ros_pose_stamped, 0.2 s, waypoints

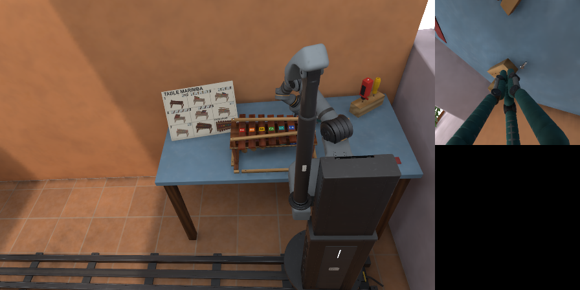R 594 -26 46, 0 -72 -69, 0 69 -72, 5. Base. Camera -740 295 1329, 67 15 -73, 6 -99 -15
pose: {position: {x: 0.5945, y: -0.0256, z: 0.0455}, orientation: {x: -0.002, y: -0.921, z: 0.391, w: 0.002}}
gripper: {position: 0.0046}
base: {forward: 0.0000, left: 0.0000, turn_left: 0.000}

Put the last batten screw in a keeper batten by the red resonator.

pose: {position: {x: 0.5945, y: -0.0256, z: 0.0356}, orientation: {x: -0.001, y: -0.921, z: 0.388, w: 0.002}}
gripper: {position: 0.0073}
base: {forward: 0.0000, left: -0.0001, turn_left: 0.000}
